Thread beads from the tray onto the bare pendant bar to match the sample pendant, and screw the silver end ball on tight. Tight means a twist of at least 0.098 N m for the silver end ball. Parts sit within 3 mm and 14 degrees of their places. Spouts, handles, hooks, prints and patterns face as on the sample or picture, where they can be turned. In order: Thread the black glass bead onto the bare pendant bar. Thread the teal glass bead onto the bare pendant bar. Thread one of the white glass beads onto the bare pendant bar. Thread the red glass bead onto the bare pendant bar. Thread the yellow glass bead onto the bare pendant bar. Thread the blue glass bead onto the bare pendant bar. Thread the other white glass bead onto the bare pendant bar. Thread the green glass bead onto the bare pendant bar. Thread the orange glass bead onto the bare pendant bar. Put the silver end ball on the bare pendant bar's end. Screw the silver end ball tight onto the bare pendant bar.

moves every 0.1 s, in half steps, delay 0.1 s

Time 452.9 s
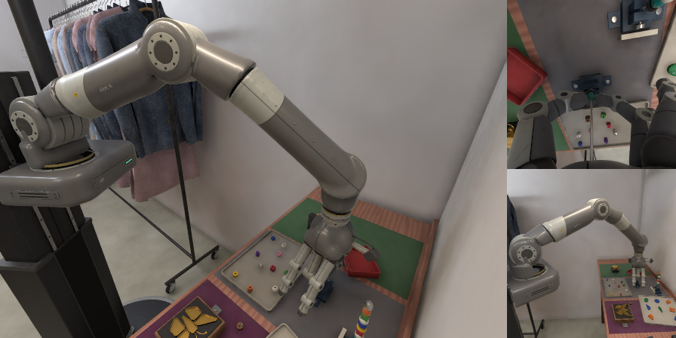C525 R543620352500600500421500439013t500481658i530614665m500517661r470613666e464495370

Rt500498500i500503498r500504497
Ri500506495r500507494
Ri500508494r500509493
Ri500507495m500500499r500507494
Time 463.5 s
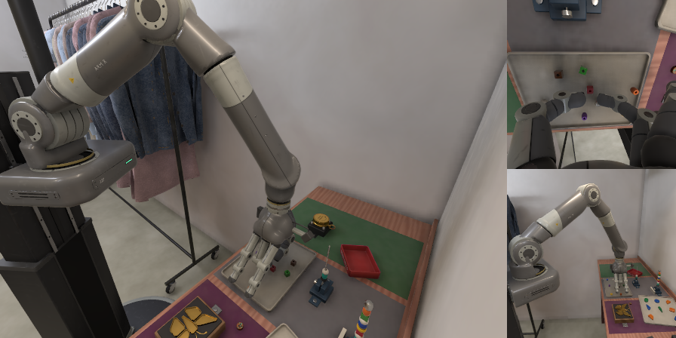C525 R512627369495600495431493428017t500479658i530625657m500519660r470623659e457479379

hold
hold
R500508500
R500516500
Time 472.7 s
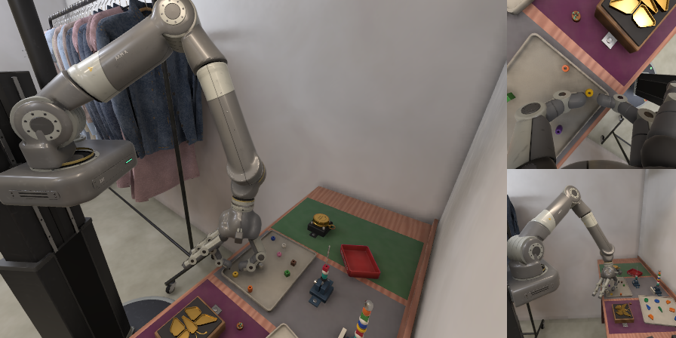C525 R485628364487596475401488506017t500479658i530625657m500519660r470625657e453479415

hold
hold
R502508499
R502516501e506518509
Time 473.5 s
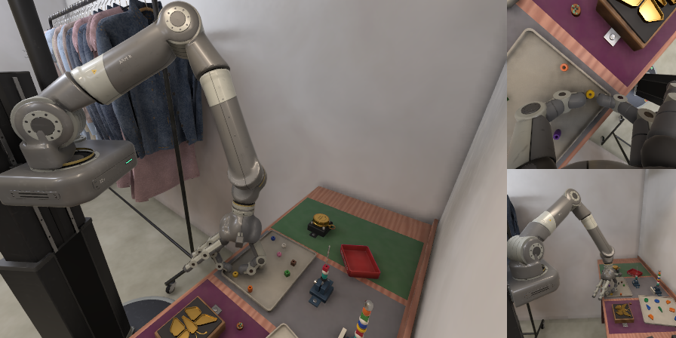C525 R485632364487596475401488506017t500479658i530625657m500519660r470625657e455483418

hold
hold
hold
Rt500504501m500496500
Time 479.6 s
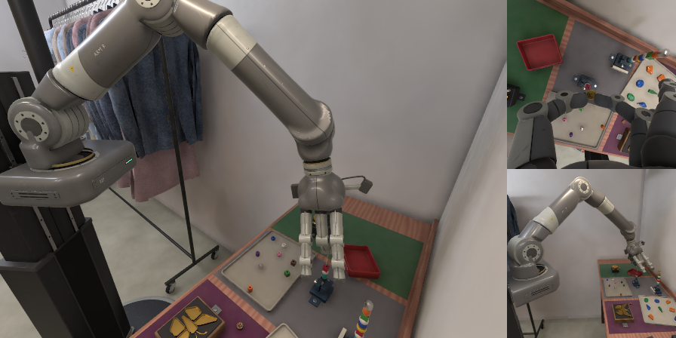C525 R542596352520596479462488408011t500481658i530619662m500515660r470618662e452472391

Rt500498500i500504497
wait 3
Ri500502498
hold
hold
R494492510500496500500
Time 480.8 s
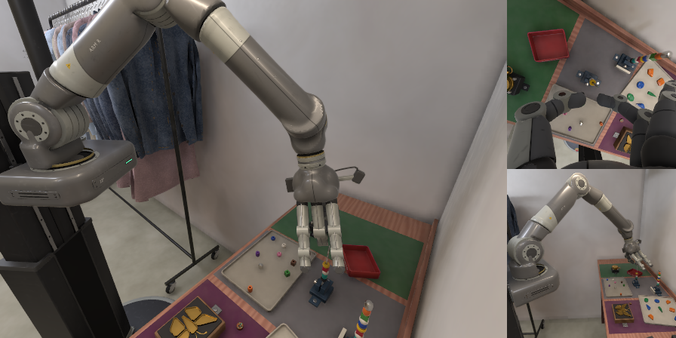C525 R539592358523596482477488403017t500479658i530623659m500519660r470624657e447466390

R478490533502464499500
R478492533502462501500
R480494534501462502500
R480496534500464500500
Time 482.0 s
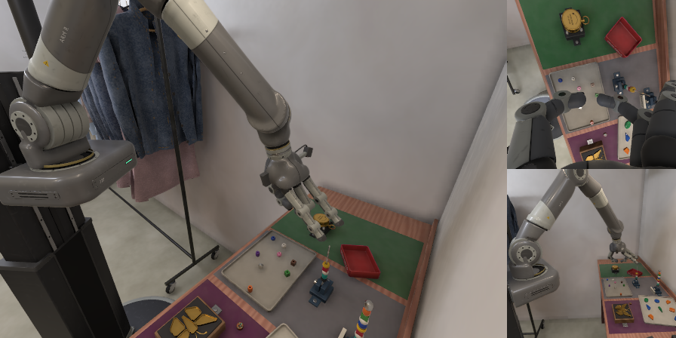C525 R525592382527596507560489420017t500479658i530623659m500519660r470624657e436456375

R481518532501464502500
R481520530501464502500
R483522529502462501500
R484526527502462501500
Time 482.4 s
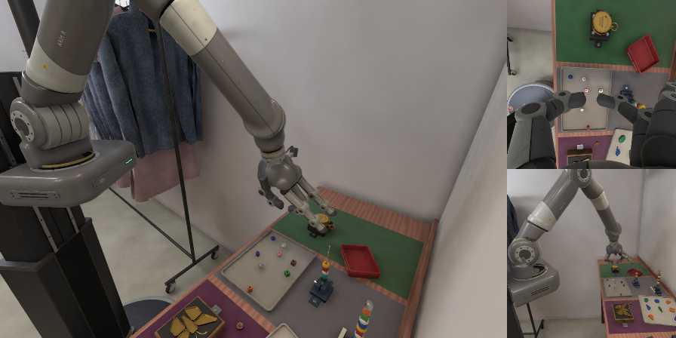C525 R521596389523596515580490441017t500479658i530623659m500519660r470624657e437459369

R486528524501464502500
R486532524501464502500
R487532522502464499500
R490534517502464499500e520534466
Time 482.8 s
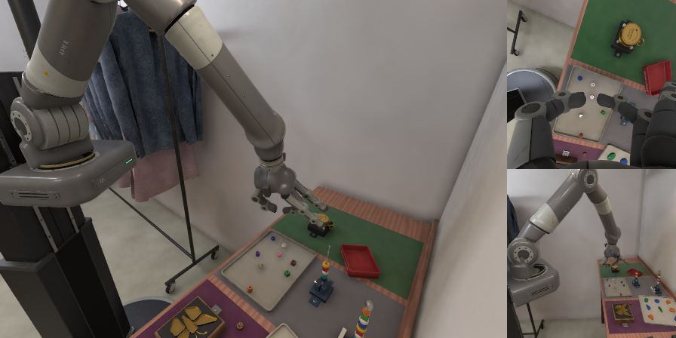C525 R518602394517596520593491463017t500479658i530623659m500519660r470624657e440463365

R491536515501464502500e523536469
R493538514501464502500
R493540512500464500500
R494540510500462500500
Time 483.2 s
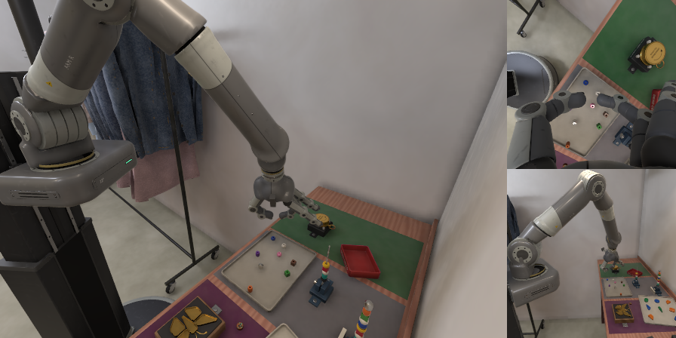C525 R516612398509596525600492494017t500479658i530623659m500519660r470624657e446472358

R496538507501464502500
R498540507501464502500
R499540504500464500500
R499538502500470500500
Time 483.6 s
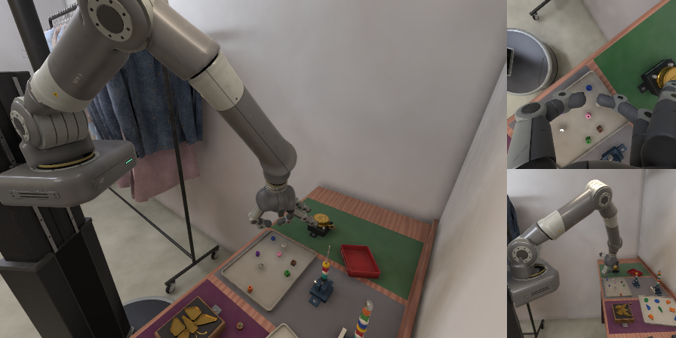C525 R515620399502596527598493520017t500479658i530623659m500519660r470624657e450480355

R501534502500478500500
R501528502500484500500
R499522502500490500500
R498512501
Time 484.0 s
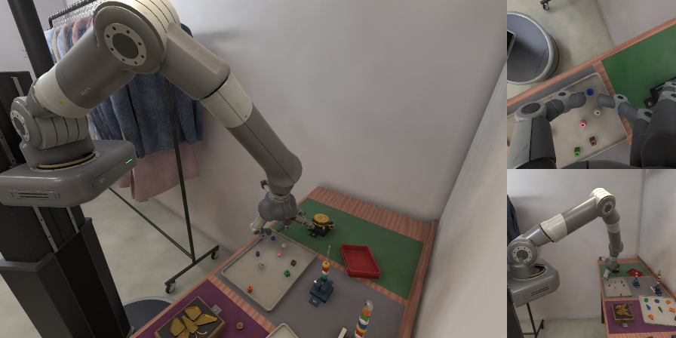C525 R515627400497596527593493536017t500479658i530623659m500519660r470624657e455489353

hold
hold
R502508499
R502516499
R502518499
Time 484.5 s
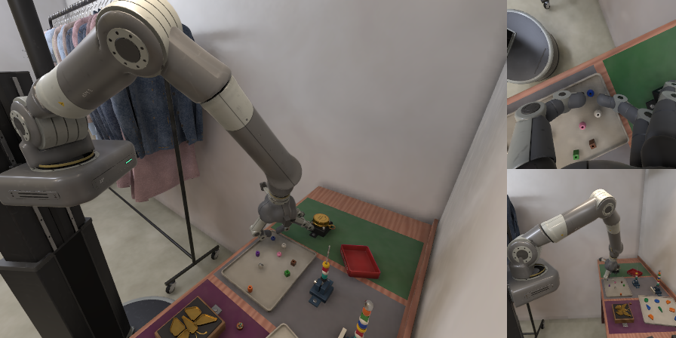C525 R515629400497596527593493536017t500479658i530623659m500519660r470624657e456490354

R502516499
R500516500
R500512500
hold
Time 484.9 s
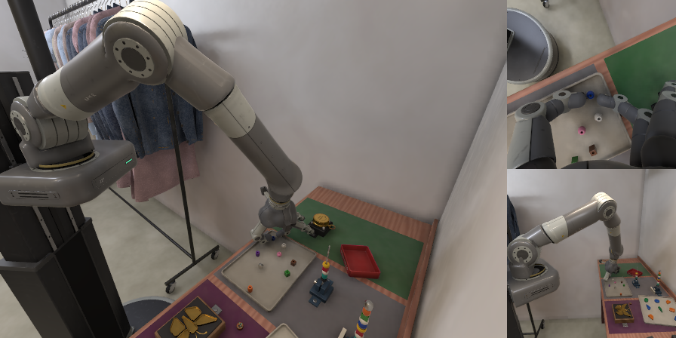C525 R515633399497596527593493536017t500479658i530623659m500519660r470624657e457493354

hold
R500500500t500504500i500502498m500496500
Rt500505500m500495500
hold
Rt500504500m500495500
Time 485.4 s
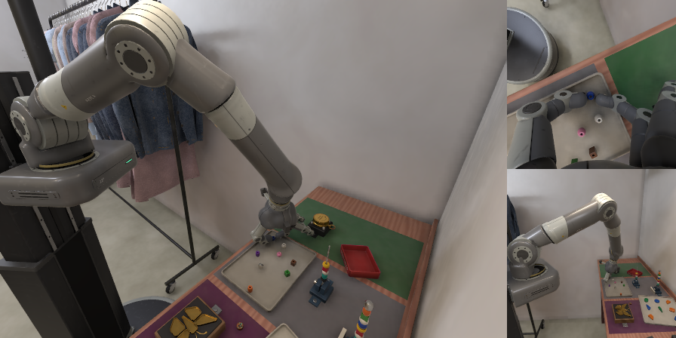C525 R515633399497596527593493536010t500482658i530622659m500515660r470624657e457493354

Rt500499500m500499500
Rt500499499i500501499m500497498r500497502
Ri500499501r500494505
Rt500502500i500498502m500497499r500493506
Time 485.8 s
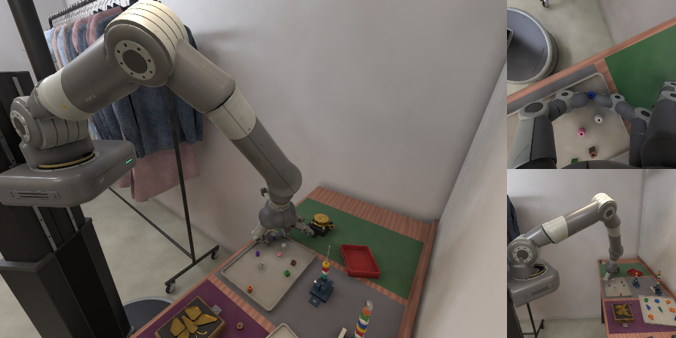C525 R515633399497596527593493536009t500482658i530622660m500514660r470622659e457493354

Rt500502500i500498502
Rr500495504
Ri500498501r500496503
R500498500
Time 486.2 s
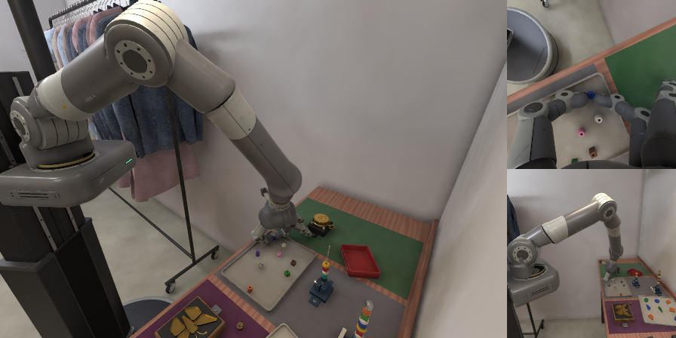C525 R515633399497596527593493536009t500482658i530618663m500514660r470616664e457493354

R500490500r500498501
R500478500
R504466493498504501500
R508458483498508501500
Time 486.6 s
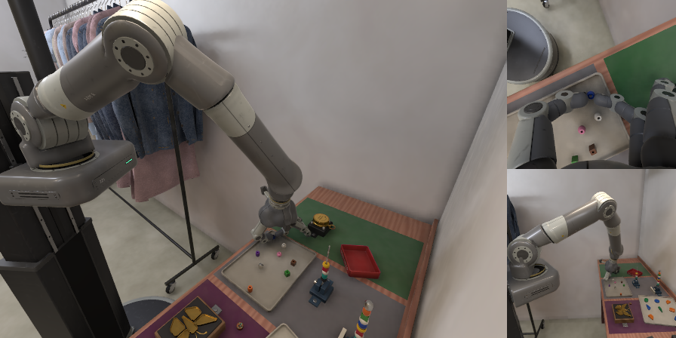C525 R515630399497596527593493536008t500482658i530613667m500514660r470613666e456489354

R515454471500518500500
R520452459500530500500
R523452453500536500500
R523454455502536499500
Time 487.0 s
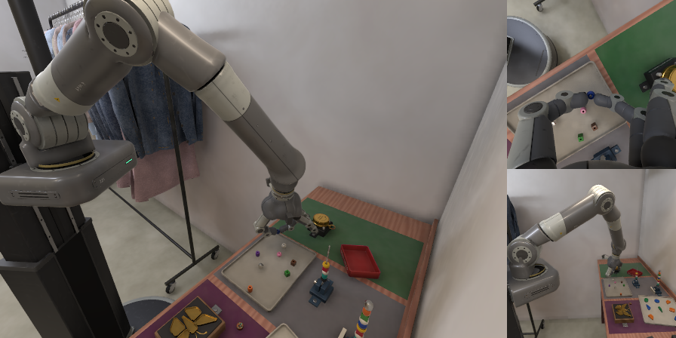C525 R519619392502597526598493519008t500482658i530613667m500514660r470613666e450482352

R525456454500536500500
R525456452500536500500
R525456452500534500500
R525456452500534500500e480480493
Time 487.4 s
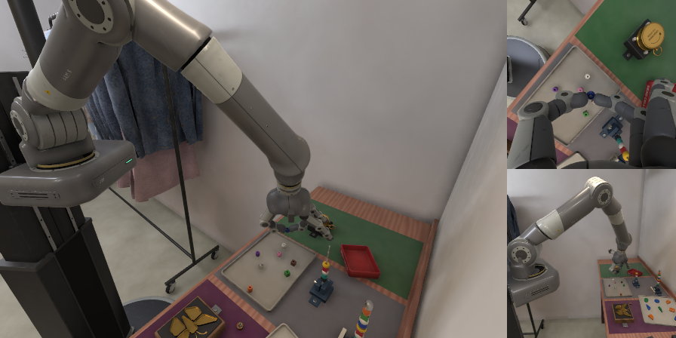C525 R525609381509596525599493491008t500482658i530613667m500514660r470613666e446476351

R527458452500534500500
R526460450500534500500
R527460452500536500500
R526460450500536500500
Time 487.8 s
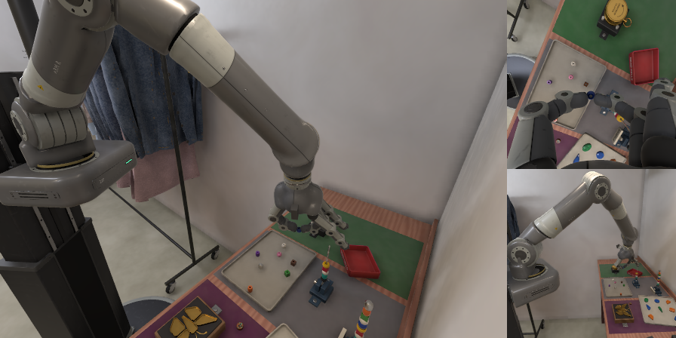C525 R531600370516596522593493464008t500482658i530613667m500514660r470613666e442472351

R526462450500534500500
R526464450500534500500
R529468447500536500500
R528474449499534498500
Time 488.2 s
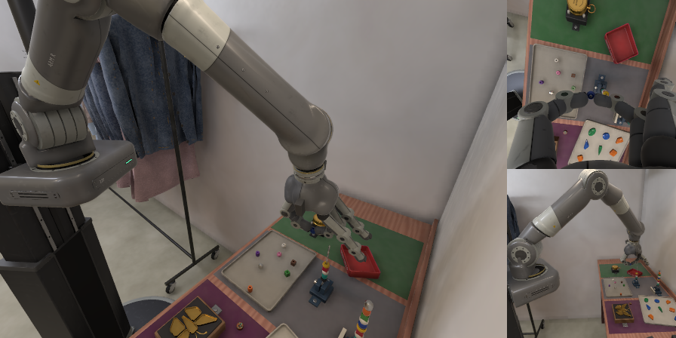C525 R536592360520596518582493443008t500482658i530612667m500514660r470613666e441470352

R520492459498522499500
R514506474498510501500
R507508488
hold
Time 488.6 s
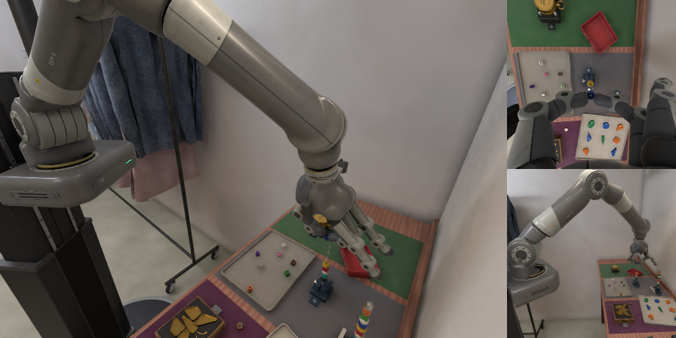C525 R541590351523596513570493429008t500482658i530612667m500514660r470613666e442471353

hold
hold
R505504505
R508510506
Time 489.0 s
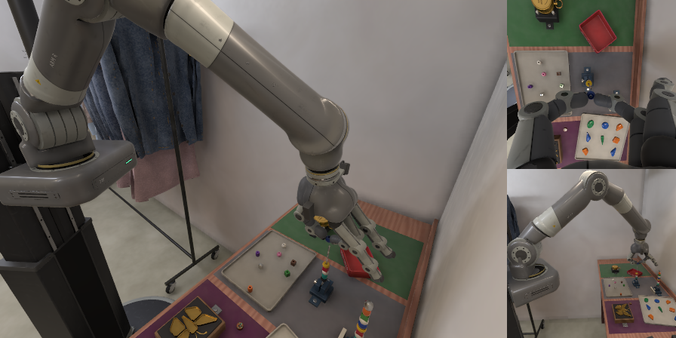C525 R541590351523596513570493429008t500482658i530612667m500514660r470613666e443471353

R505514505
R502512501
R500510500
R500510500
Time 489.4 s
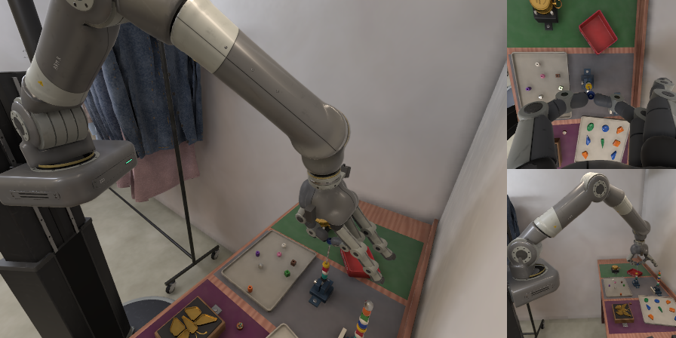C525 R543593352523596513570493429008t500482658i530612667m500514660r470613666e444473353

R500512500
R500510500
hold
hold
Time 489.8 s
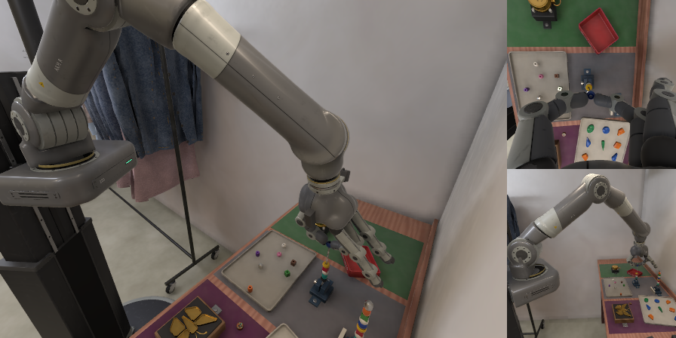C525 R543595352523596513570493429008t500482658i530612667m500514660r470613666e445474353

hold
R500512500
R500528500
R500542500
R500550500t500502499m500497499
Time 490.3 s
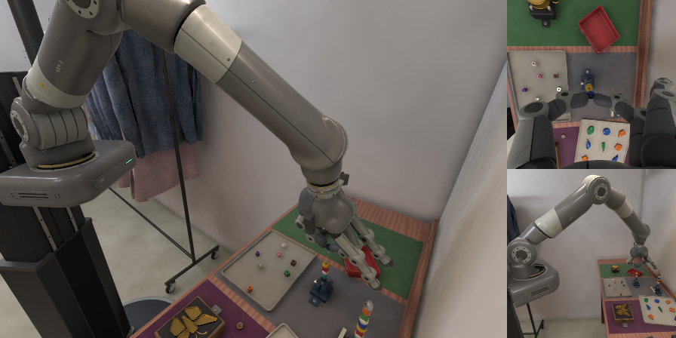C525 R543599352523596513570493429008t500483658i530612667m500514660r470613666e447477352

R500544500
R501532502t500501499i500505497m500498499
R501516502t500501500i500502499m500499500
Rt500499500i500499500m500501500
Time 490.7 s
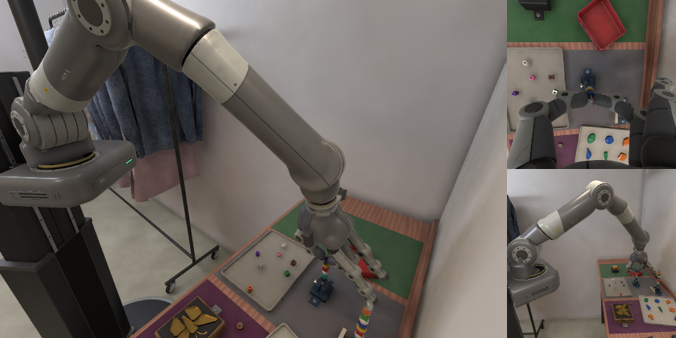C525 R543608352523596513570493429008t500483658i530614666m500513660r470613666e449481351

R498500501t500497500i500497502m500503500
Rt500496500i500499501m500504500
Ri500505496m500505500r500505497
Ri500508494r500508494
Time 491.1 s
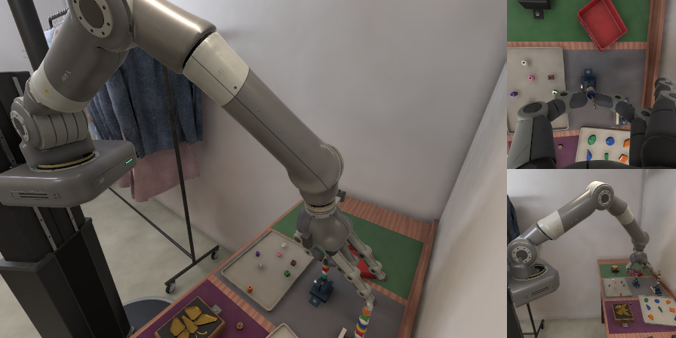C525 R542608352523596513570493429013t500480658i530614666m500516660r470613666e449481351

Rr500508494
Ri500505496r500506495
Ri500505495r500504496
Ri500505495r500502498
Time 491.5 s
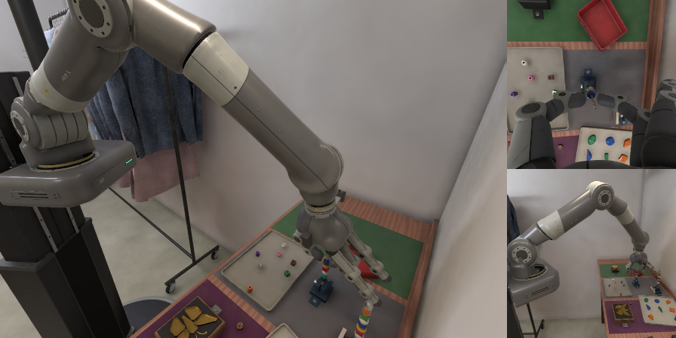C525 R542608352523596513570493429017t500479658i530620662m500519660r470623659e449481351

hold
hold
R500484500
R500464500
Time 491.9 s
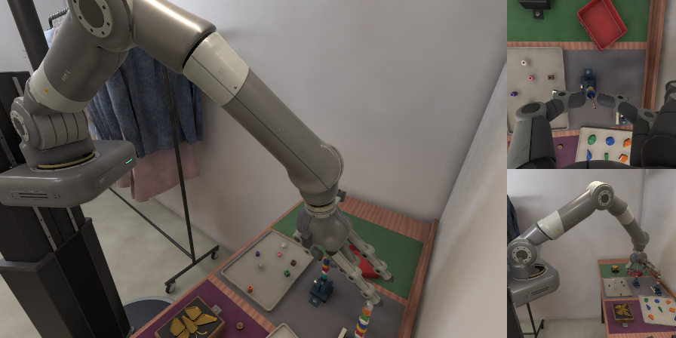C525 R542608352523596513570493429017t500479658i530624657m500519660r470624657e449480352

R500440500
R497426503
R485436514
R468458529
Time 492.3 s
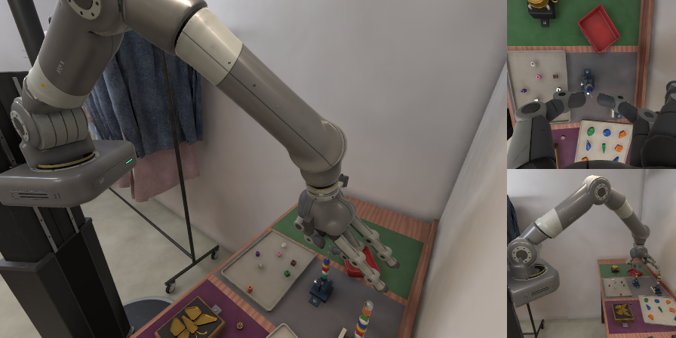C525 R542596352523596513570492429017t500479658i530624657m500519660r470624657e445474353

R449488551499502502500e471458524
R437514566497504503500e476460533
R434532573497504503500e487468538
R438544572497502503500e497478542
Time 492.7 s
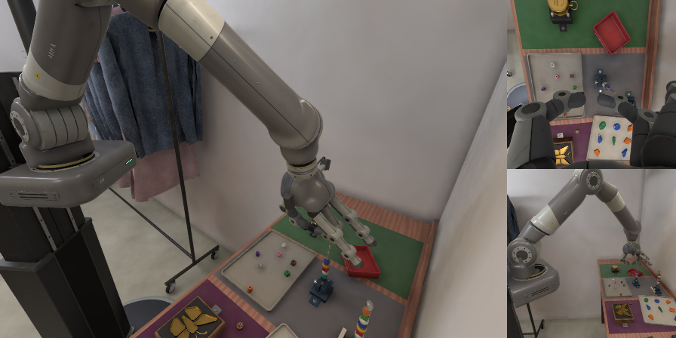C525 R530594364523597511569492428017t500479658i530624657m500519660r470624657e438463361

R446554570497502503500e510492545
R454564570497504503500e521504548
R468574568497504503500e536520551
R483580562495502503500e547536554
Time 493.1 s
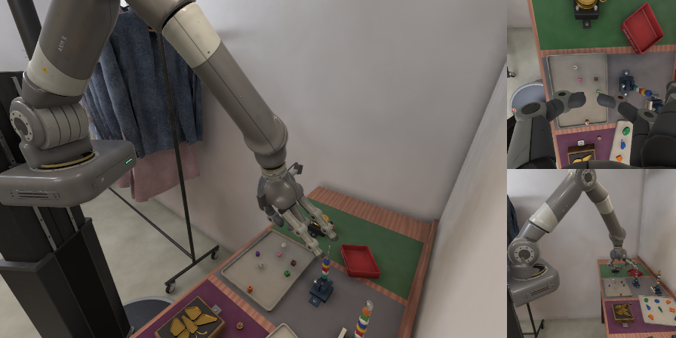C525 R519607380521597508567491426017t500479658i530624657m500519660r470624657e443464372

R507582550495502503500e554548550
R522580538e555558543
R525560523498502501500e541548531
R521536509
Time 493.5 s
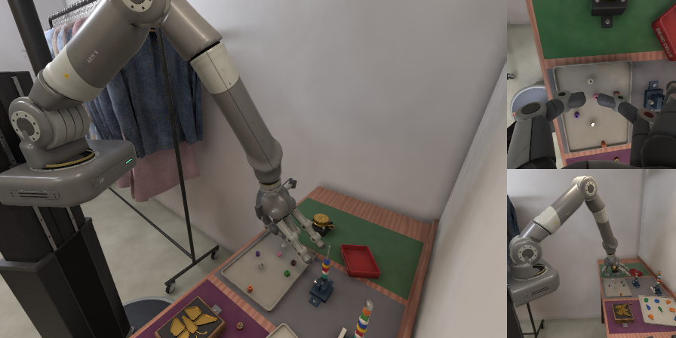C525 R520625390519598505566491426017t500479658i530624657m500519660r470624657e454475381

R511514503
R502504499
hold
hold
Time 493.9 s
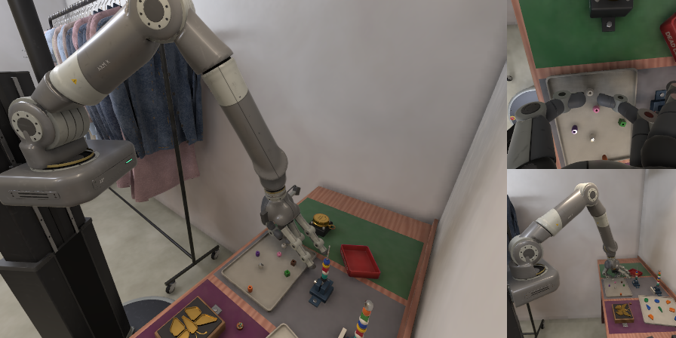C525 R523628391519598504566490425017t500479658i530624657m500519660r470624657e456477381

R502508499
R502516499
R500518500
R499516498
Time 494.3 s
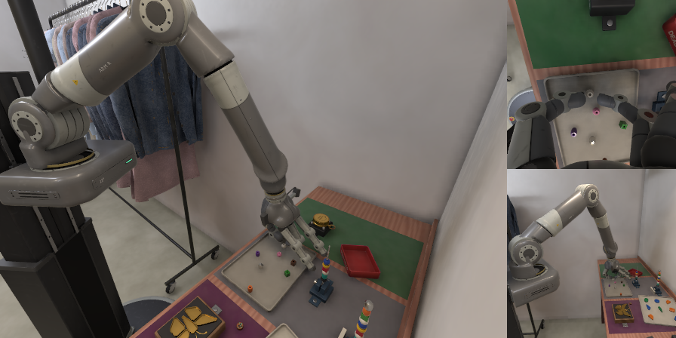C525 R523630391519598504566490425017t500479658i530624657m500519660r470624657e457479382

R499514498
R500512500
hold
R500502500
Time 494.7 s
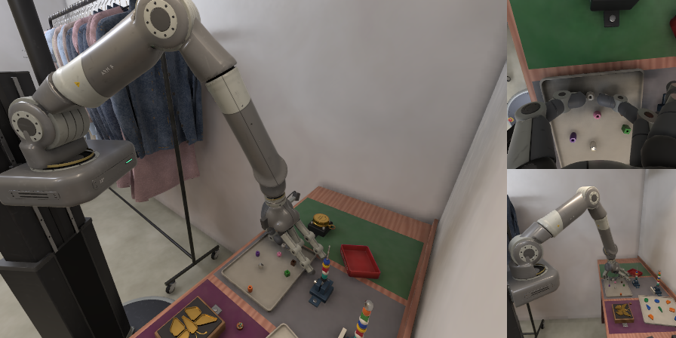C525 R523633391519598504566490425017t500479658i530624657m500519660r470624657e458481382

Rt500504500m500495500
Rt500505500
Rt500505500m500495500
Rt500504500m500494500
Rt500499500m500498499
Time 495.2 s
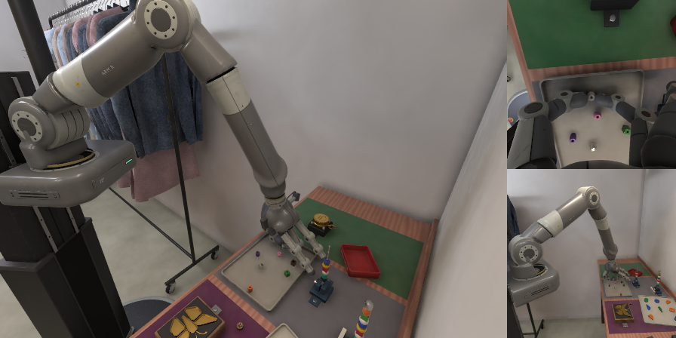C525 R523633391519598504566490425010t500482658i530624657m500515661r470624657e458481382

Rt500500499i500497503m500497498r500497503
Ri500495504r500493506
Rt500502499i500494505m500496499
Ri500493505r500496503
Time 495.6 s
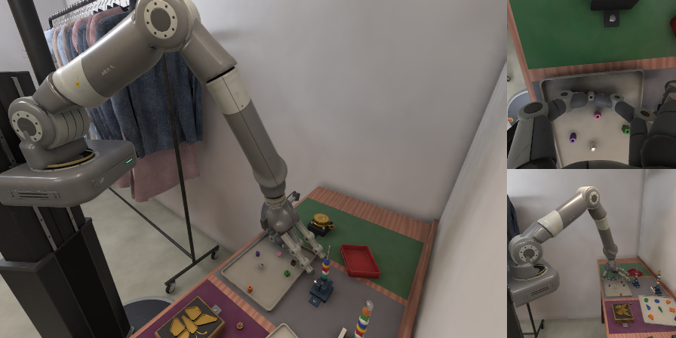C525 R523633391519598504566490425009t500482658i530621660m500514660r470620661e458481382

Ri500495504r500496503
Ri500496503m500497498r500496503
R500500500i500497503r500496503
R500490500
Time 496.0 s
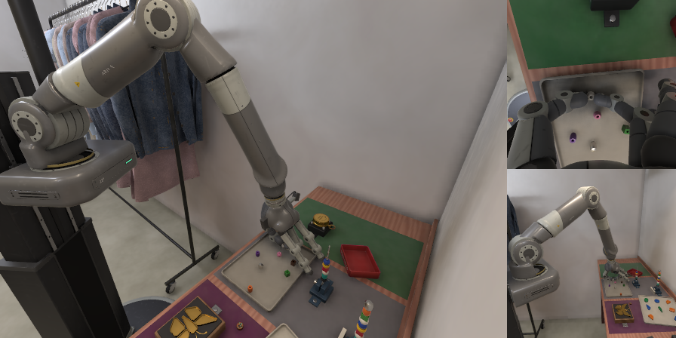C525 R523633391519598504566490425009t500482658i530616664m500514661r470616664e458481382

R499478498
R497466497500502500500
R492458492500506500500
R488448487500518500500
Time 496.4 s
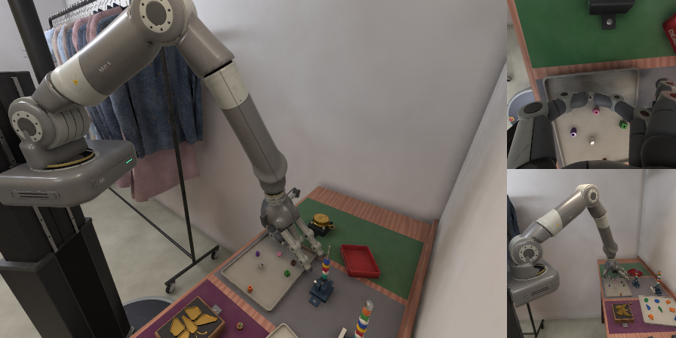C525 R522627390520598504565490425009t500482658i530614666m500514660r470614666e455475382

R487440481500528500500
R488438478500534500500
R493440475501536502500
R499442471501534502500
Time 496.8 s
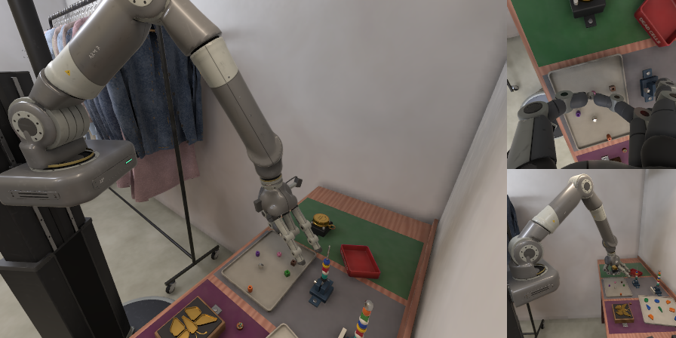C525 R520614386520598500546490412009t500482658i530614666m500514660r470614666e447465386

R504442468500534500500
R509446463498534501500
R515448461499534502500
R522454459500534500500
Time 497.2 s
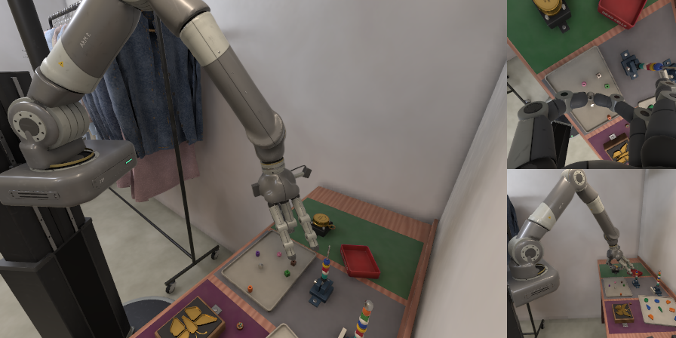C525 R521602378519598494521490403009t500482658i530614666m500514660r470614666e441460389

R526460456500534500500
R531464453500534500500
R535470453500532500500
R539478452498532501500
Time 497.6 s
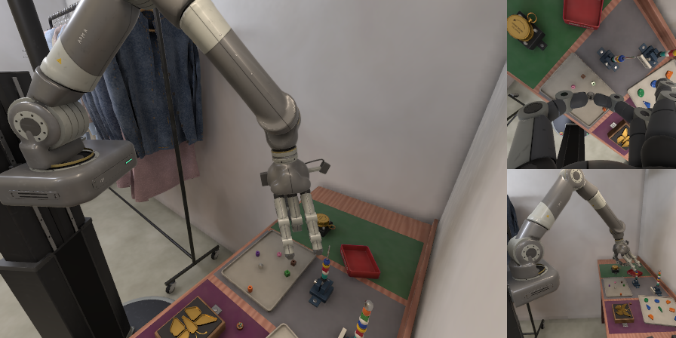C525 R526593369518598491498491400009t500482658i530614666m500514660r470614666e441460390

R543482451498534501500
R546488453500534500500e531534494
R546496455500532500500e532538489
R538504463500522500500
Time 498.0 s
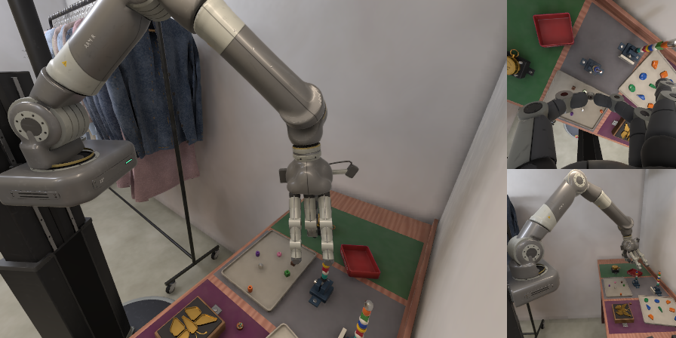C525 R537589357513598486469491405009t500482658i530614666m500514660r470614666e449468389

R527508476499510498500
R513504488
hold
hold
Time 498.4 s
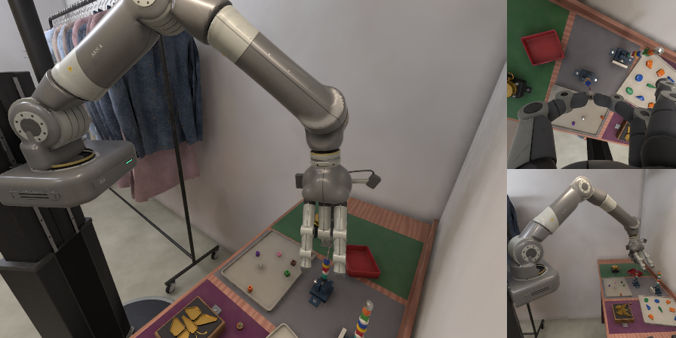C525 R542590352513598485462491408009t500482658i530614666m500514660r470614666e452472388

hold
R504506499
R506510498
R504512499
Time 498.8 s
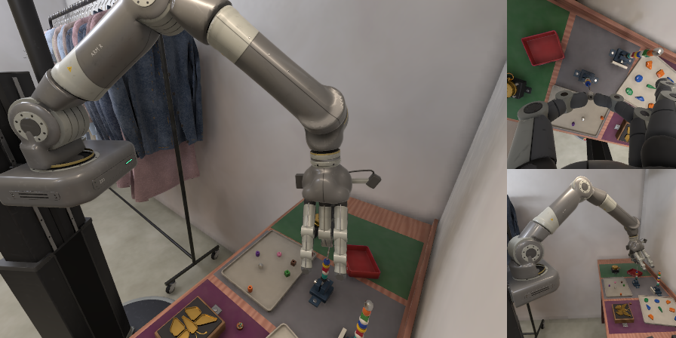C525 R542591352513598485462491408009t500482658i530614666m500514660r470614666e453473388

R502512499
R500512500
R499512498
R499510498
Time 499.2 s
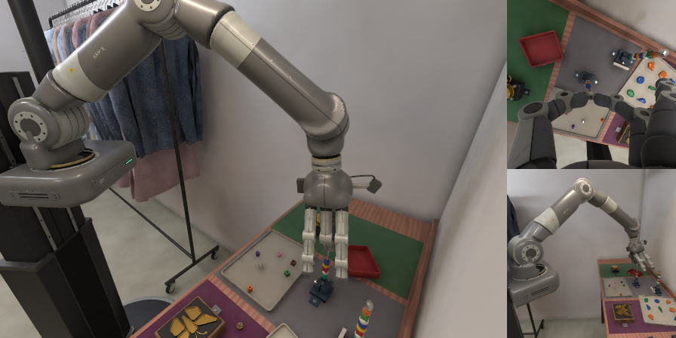C525 R543594352513598485462491408009t500482658i530614666m500514660r470614666e454474388

R500508500
hold
R500502500
hold
